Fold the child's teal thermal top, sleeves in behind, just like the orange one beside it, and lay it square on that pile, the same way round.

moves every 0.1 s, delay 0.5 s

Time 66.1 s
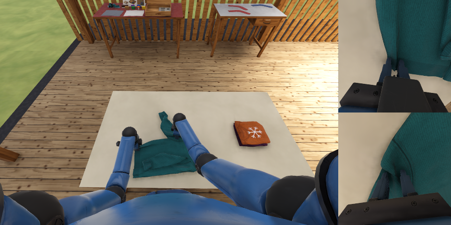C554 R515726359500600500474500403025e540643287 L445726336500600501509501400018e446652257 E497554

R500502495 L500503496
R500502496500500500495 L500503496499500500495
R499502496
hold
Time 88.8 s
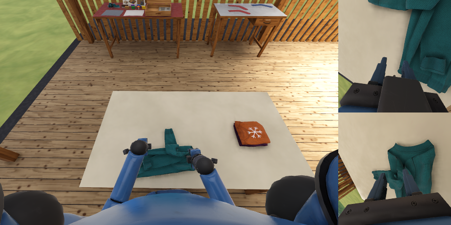C554 R533699318490586550511551415040e566645213 L464705333496592538509538408039e443653234 E497554

R523496505495504500500 L524500522492500500500
R523496506495504499500 L523500521492500499500
R524496506495503499500 L522502520493500499500
R526497507495503500500 L521505519494500499500
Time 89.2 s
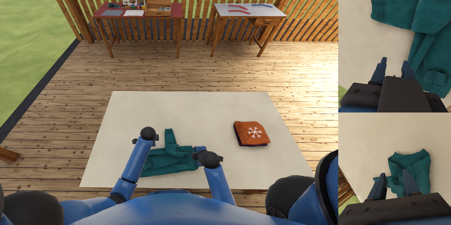C554 R540697319492590544506544410040e560646214 L474705343498596526509526404039e449652252 E497554

R527498507495504500500 L521509519495500499500
R527498507495504500500 L520513518495500499500
R524498507496503500500 L517513516495500499500
R520499506497503499500 L514511513496500499500
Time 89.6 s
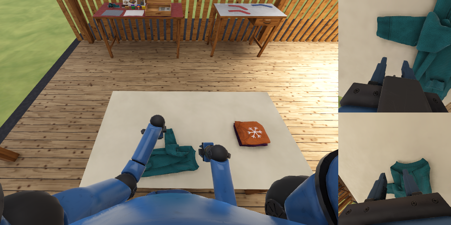C554 R550695321495593537500537407040e553648220 L485706353498599514509515402039e457648270 E497554

R515500504498502499500 L511509509497500499500
R511500502498502500500 L507506506498500500500
R506499501499501500500 L503502503
L501500500
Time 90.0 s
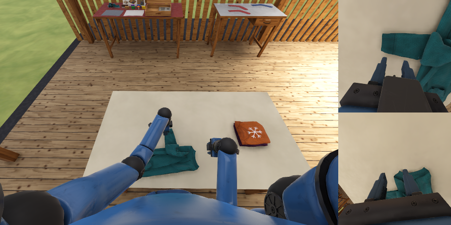C554 R562694324496595530495530405040e550651229 L494710361499600505509506401039e464640285 E497554

hold
hold
L500503500
L500506500
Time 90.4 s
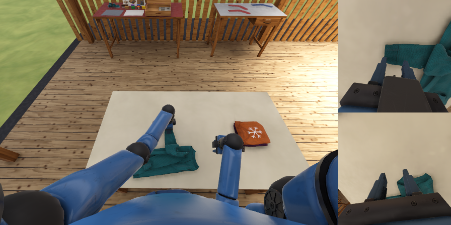C554 R569694326497596526492526404040e550652235 L499714366500600500510500400039e469632295 E497554

L500510501
L500513501
L500514501
L500516501500500499500
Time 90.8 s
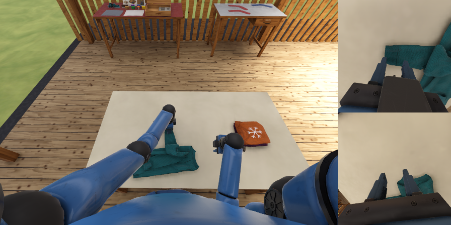C554 R570694326498596526492526404040e550652235 L500714366500600500509500400039e469632296 E497554

L501515502
L500511501e510472522
L500505500e506482514
Le502494504
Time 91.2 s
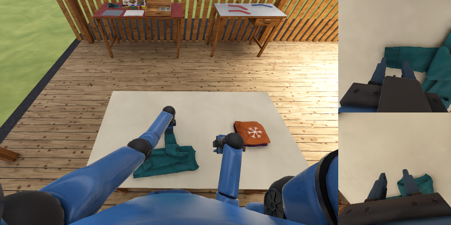C554 R570694326498596526492526404040e550652235 L500719366500600500509500400039e470629298 E497554

L500500499
hold
hold
hold
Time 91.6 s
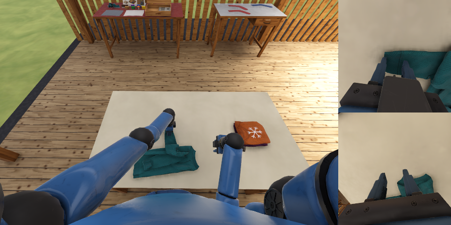C554 R570694326498596526492526404040e550652235 L500725367500600500509500400039e474620307 E497554

L500500498500500500495e498508493
L500500497500500500490e495516487
L500500496
L500499496500500500490
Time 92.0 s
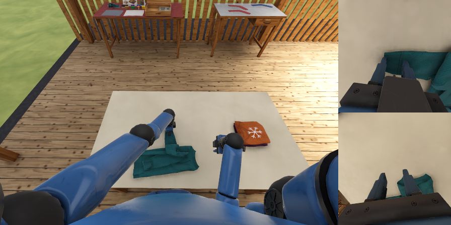C554 R570694326498596526492526404040e550652235 L500725367500600500509500400039e474619308 E497554

L500499496500500500490
L500500496500500500490
L501500496500500500490
L501500497500501500490
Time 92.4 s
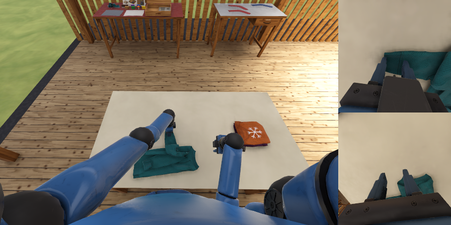C554 R570694326498596526492526404040e550652235 L500726366500600500509500400039e473622305 E497554

L500500497
L500500497500500500490
L500500497500499500490
L500499497500500500490
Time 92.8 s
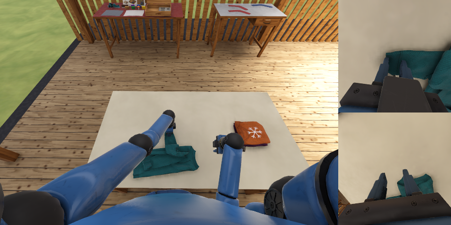C554 R570694326498596526492526404040e550652235 L500725364500600500510500400029e472627301 E497554

hold
L500500499500500500491
hold
L500500500500500500495
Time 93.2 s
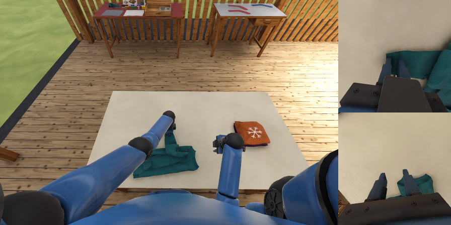C554 R570694326498596526492526404040e550652235 L500725363500600500509500400019e471629298 E497554

L500500499
hold
hold
hold
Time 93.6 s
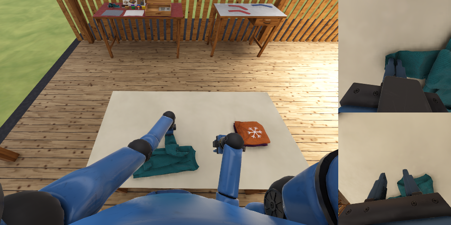C554 R570694326498596526492526404040e550652235 L500725362500600500509500400006e471630297 E497554

hold
hold
L500499500
hold
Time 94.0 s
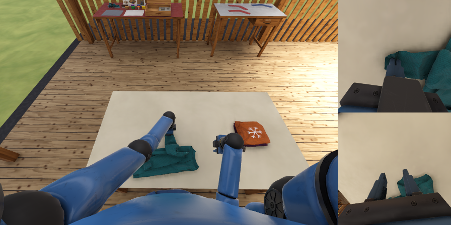C554 R570694326498596526492526404040e550652235 L500725362500600500509500400002e470631297 E497554

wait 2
L499493499500499500500
L499485497500498500500
L498478494500497500500
L498473492500496500500
L497469490500494500500
L497466488501492500500
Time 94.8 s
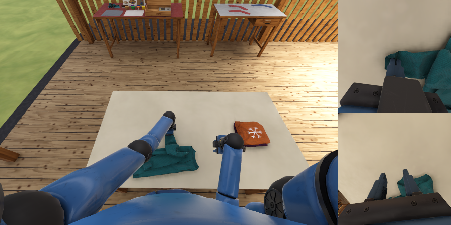C554 R570694326498596526492526404040e550652235 L500725362500600500509500400002e470631297 E497554

L496465484501490500500
L496465481501488500500
L496465478502487500500
L495467476502487500500
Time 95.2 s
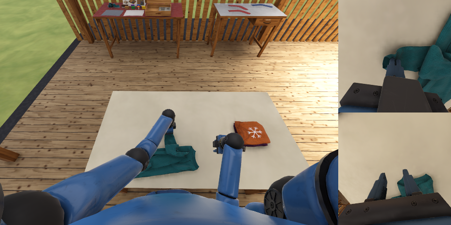C554 R570694326498596526492526404040e550652235 L499716360500600500513500401002e467637289 E497554

L495472476502487500500
L495476476502486500500
L494481476502487499500
L494485477502487497500
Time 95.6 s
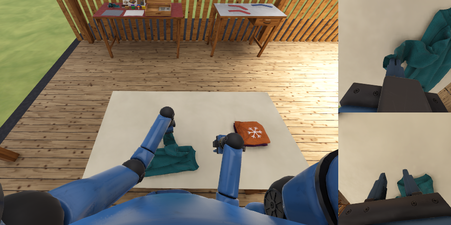C554 R570694326498596526492526404040e550652235 L498700353501600503528502404002e463643279 E497554

L494487477502487497500
L494487476502488497500
L493488475502488496500
L492490475502487496500
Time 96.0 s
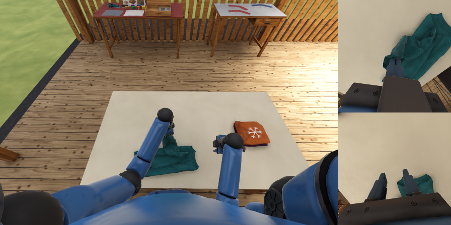C554 R570694326498596526492526404040e550652235 L496687343500600507547506412002e460648270 E497554

L492492476502487497500
L492494477502488497500
L492496478502488496500
L491498479502488496500
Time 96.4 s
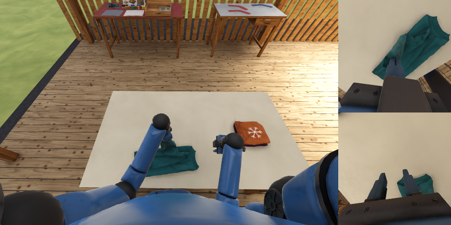C554 R570694326498596526492526404040e550652235 L493681332503599511563507423002e455651260 E497554

L490500480502488495500
L490501480501488494500
L490503481501488494500
L490504481501488494500
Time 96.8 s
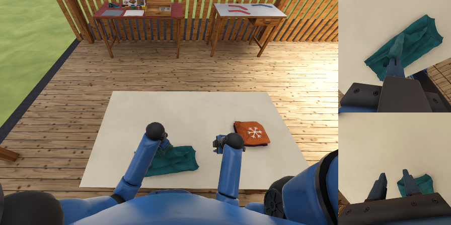C554 R570694326498596526492526404040e550652235 L489677321506599516577505437002e450653249 E497554

L489506482501489494500
L488507483501489494500
L490508485500490495500
L492507488500492496500
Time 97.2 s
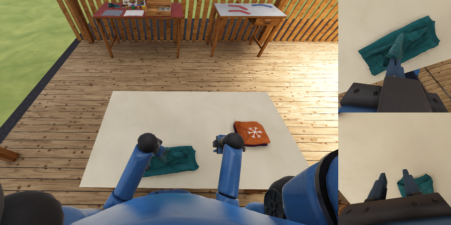C554 R570694326498596526492526404040e550652235 L485677312510597520588500452002e443653237 E497554

L493506492501494497500
L495504494501495498500
L498502497
hold
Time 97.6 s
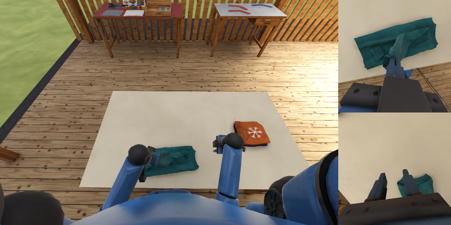C554 R570694326498596526492526404040e550652235 L480679304516596524595492469002e436650224 E497554

hold
hold
L500500500500500499500
hold
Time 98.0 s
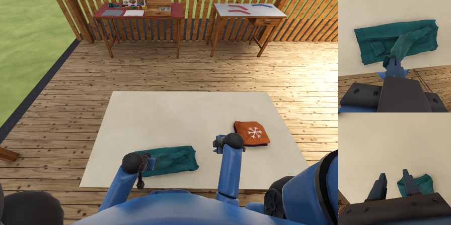C554 R570694326498596526492526404040e550652235 L477682300518595526597488478002e432648216 E497554

L499500500
L497503501499499500500
L494506502498498499500
L490510504498498497500
L488514506497497496500
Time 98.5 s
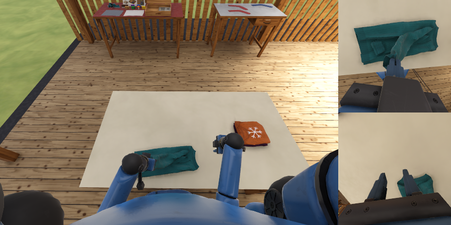C554 R570694326498596526492526404040e550652235 L477682300518595526597487479002e432648215 E497554

L486516507496496496500
L485518508496496496500
L486519508496496496500
L487519508496495495500
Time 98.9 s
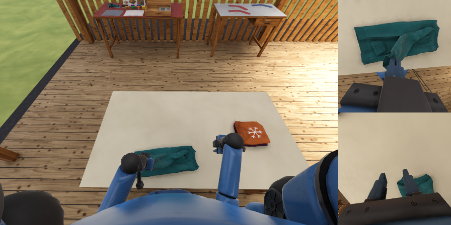C554 R570694326498596526492526404040e550652235 L476684300519595525597486480002e433648215 E497554

L488519509496495495500
L489520509496496496500
L489520509496498498500
L489520509496499500500
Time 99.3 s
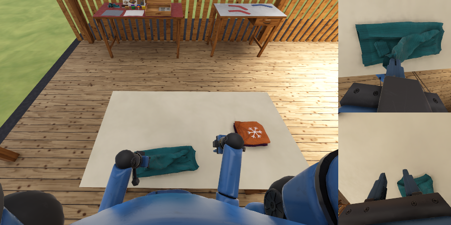C554 R570694326498596526492526404040e550652235 L470691303524595521597479486002e440648214 E497554

L490521509495500501500
L491521509495500501500
L491522510495500501500
L491521510496500501500
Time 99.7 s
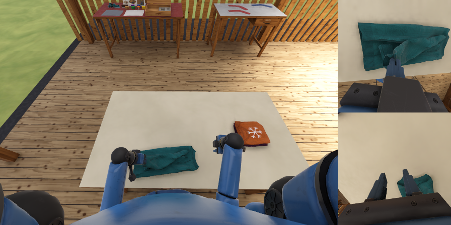C554 R570694326498596526492526404040e550652235 L464700307530594517596471494002e445650217 E497554

L493519508496500501500
L495516506497500501500
L497511505498500500500
L498507503498500500500
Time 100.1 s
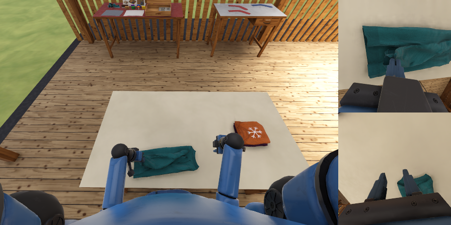C554 R570694326498596526492526404040e550652235 L460709311529595510596471497002e447651225 E497554

L499504502
hold
hold
hold
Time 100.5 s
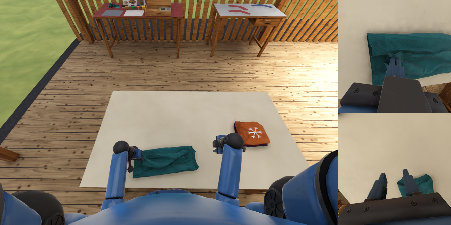C554 R570694326498596526492526404040e550652235 L457718315528596504596472498002e447653233 E497554

hold
L500500499500500500526
hold
hold
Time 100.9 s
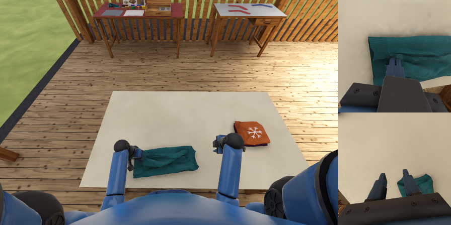C554 R570694326498596526492526404040e550652235 L456720316528596502596472498002e446653236 E497554

hold
hold
hold
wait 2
L498494500
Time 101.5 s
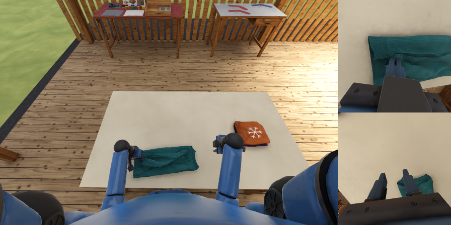C554 R570694326498596526492526404040e550652235 L456720316528596502596472498010e446653236 E497554

L496488500500500500504
L495484500
L496481500501500501507
L498478500503502503500
L502477501504503506500
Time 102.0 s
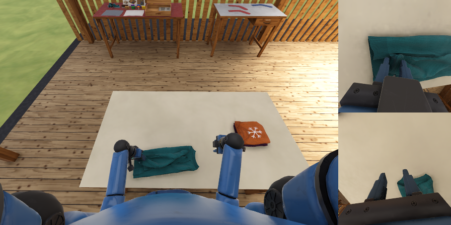C554 R570694326498596526492526404040e550652235 L456720316528596502596472498028e446653236 E497554

L506478502505504507500
L510478503506504507505
L514480504506504507500
L517482505506504507500
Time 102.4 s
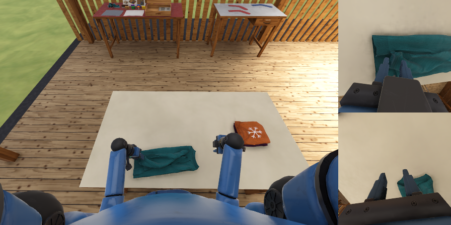C554 R570694326498596526492526404040e550652235 L454714316528596503596473498035e447653235 E497554

L519485504505503506500
L518488504504502505500
L515491503503502504500
L512494502502502502503
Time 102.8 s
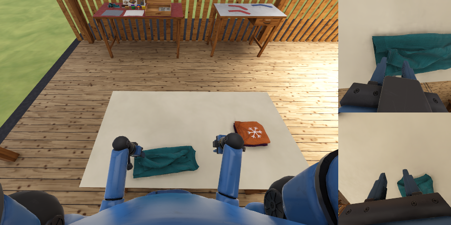C554 R570694326498596526492526404040e550652235 L457704317518598509598483491040e446652232 E497554

L507497501
hold
L500500500500500500500
L499500500500500500503
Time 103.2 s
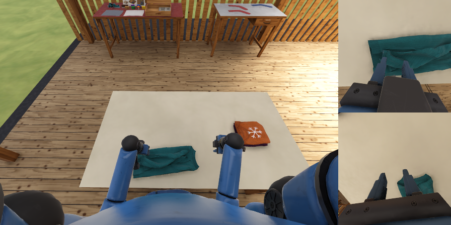C554 R570694326498596526492526404040e550652235 L464697319509598516599494485040e444652232 E497554

hold
hold
hold
B499498502
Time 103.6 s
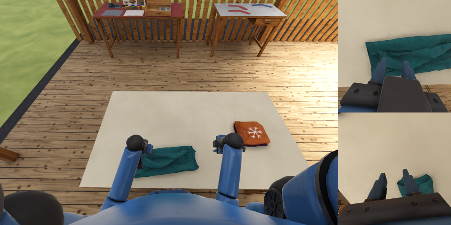C554 R570694326498596526492526404040e550652235 L468695319507598518599496484040e443652233 E497554

B497493509
B494487518
B491480528
B489473536
B487468544
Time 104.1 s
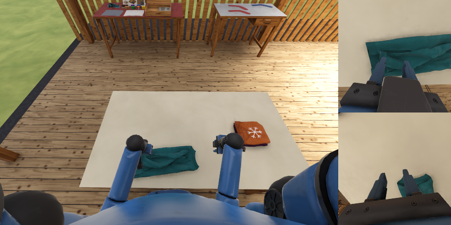C554 R570694326498596526492526404040e550652235 L468695319507598518599496484043e443652233 E497554

B485464550
B484460555
B484458558
L501500500 B484457559
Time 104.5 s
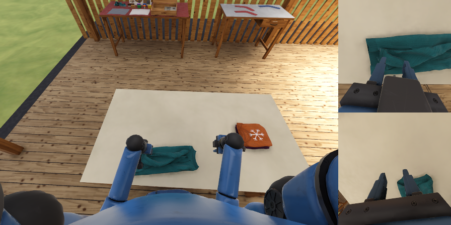C554 R570694326498597526492526404040e551652235 L468695319508598518599495484043e444652232 E497554

B483457560
B483458559
B484460556
B486463551
